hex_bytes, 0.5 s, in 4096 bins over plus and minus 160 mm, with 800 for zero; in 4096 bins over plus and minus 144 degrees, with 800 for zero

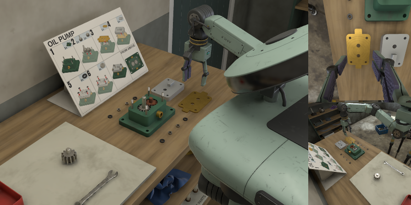R 161 735 1212, 0 100 0, -81 -1 59, 61. Base. Camera 848, 1 57 82, 100 -1 0

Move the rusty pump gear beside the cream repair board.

C64A3A7337FE800801CCA800800800
